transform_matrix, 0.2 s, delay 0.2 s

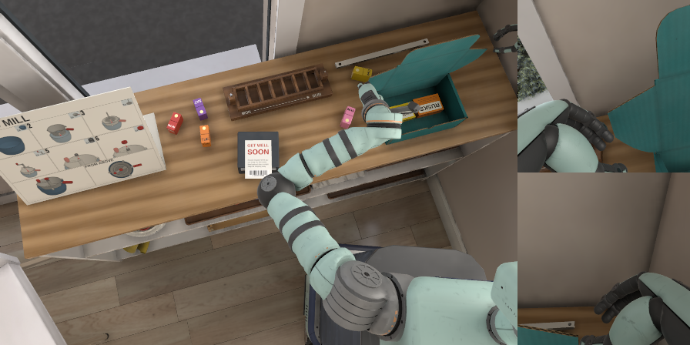R 736 -183 209, 7 66 -75, 100 -10 0, 26, tips 13 20 104, 18 59 105, 3 58 105. L 565 148 184, 32 -37 -87, -80 -59 -4, 26, tips 13 -19 104, 18 -58 105, 3 -58 105. Base. Camera 87 424 1172, 24 2 -97, 7 -100 0
right matrix: 0.069 0.995 0.067 0.736 0.742 -0.096 0.663 -0.183 0.667 0.004 -0.745 0.209; gripper: 0.026; thumb: 0.013 0.020 0.104; index: 0.018 0.059 0.105; middle: 0.003 0.058 0.105
left matrix: 0.505 -0.803 0.317 0.565 -0.712 -0.595 -0.373 0.148 0.488 -0.037 -0.872 0.184; gripper: 0.026; thumb: 0.013 -0.019 0.104; index: 0.018 -0.058 0.105; middle: 0.003 -0.058 0.105
base: 0.000 0.000 0.000

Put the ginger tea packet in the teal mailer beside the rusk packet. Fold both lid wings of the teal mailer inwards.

right matrix: 0.069 0.995 0.067 0.737 0.742 -0.096 0.664 -0.183 0.667 0.004 -0.745 0.209; thumb: 0.013 0.020 0.105
left matrix: 0.520 -0.720 0.460 0.603 -0.544 -0.694 -0.471 0.179 0.659 -0.005 -0.753 0.206; gripper: 0.025; thumb: 0.013 -0.020 0.104; index: 0.018 -0.059 0.105
